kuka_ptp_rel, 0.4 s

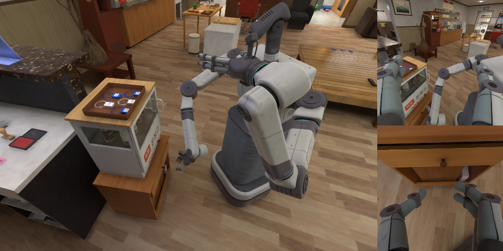R joints 84 5 -122 70 -140 72 37, 578 -80 497, 51 -35 -79, -54 -84 2, 50, tips 0 -34 146, 12 33 147, -12 33 147. L joints 80 34 -12 98 -57 83 -117, 484 137 1311, -5 -99 -12, -100 5 -2, 126, tips 0 75 145, 12 -74 147, -12 -74 147. Torso joints 141. Camera 807 577 1526, -31 -66 -69, -91 42 0

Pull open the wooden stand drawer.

R: PTP_REL {A1 -6.82, A2 -2.76, A3 -0.60, A4 -16.64, A5 -2.55, A6 -7.68, A7 -4.02}
R: GRIP(49.9)
